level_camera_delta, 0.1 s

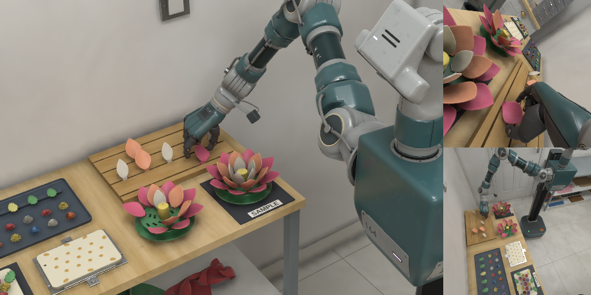R -108 996 1427, -17 96 21, -85 -4 -53, 34, tips 15 13 124, 15 80 125, 6 43 74, -10 40 66, -22 39 60. Base. Camera 1035, -3 57 82, 100 5 0

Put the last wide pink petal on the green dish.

R498503499500500500499t500500500i500500500m500500499r500500500l500500500 B500500500
